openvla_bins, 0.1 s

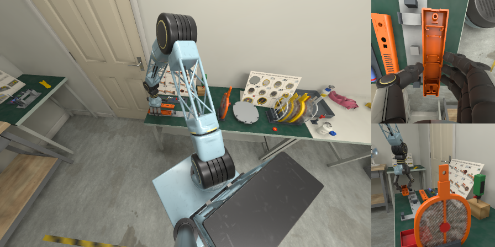R -236 -108 1075, 0 57 82, -11 82 -57, 38, tips 0 -33 175, 30 28 178, 0 28 178, -30 29 178. Camera 913, 0 -57 -82

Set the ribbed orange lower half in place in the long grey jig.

130 122 132 128 128 128 39 128 128 128 128 128 128 128 128 128 128 128 128
